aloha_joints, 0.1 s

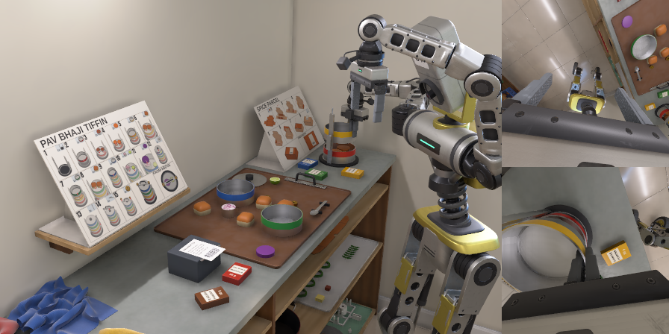R joints 83 137 -92 83 96 -84 100, -3 -686 139, 0 0 -100, -42 91 0, 3. L joints 158 13 -130 66 -26 106 -141, 389 109 508, 0 0 -100, 0 -100 0, 110. Torso joints 476. Base. Camera 1079 1347 928, -27 -88 -38, -96 30 0
[2.759, 0.219, -2.268, 1.159, -0.448, 1.858, -2.466, 1.00, 1.450, 2.392, -1.597, 1.441, 1.675, -1.473, 1.750, 0.03, 0.476, 0.000, 0.000, 0.000]

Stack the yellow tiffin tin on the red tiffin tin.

[2.759, 0.220, -2.269, 1.160, -0.448, 1.858, -2.466, 1.00, 1.486, 2.387, -1.673, 1.443, 1.654, -1.413, 1.753, 0.00, 0.476, 0.000, 0.000, 0.000]
